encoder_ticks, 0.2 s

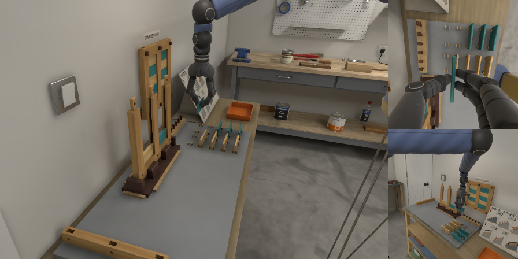R joints 102 50 -121 100 -69 4 -41, 748 -385 221, -3 0 -100, -100 0 3, 4, tips 0 -14 177, 15 12 178, -15 12 178. Torso joints 880. Base. Camera 492 643 637, 23 -85 -46, -96 -28 4
3203,2612,677,3189,1268,2097,1584,4,0,-14,177,15,12,178,-15,12,178,880,0,0,2048

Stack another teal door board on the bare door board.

3218,2573,707,3200,1236,2120,1632,0,0,-7,173,15,5,176,-15,6,176,880,0,0,2048
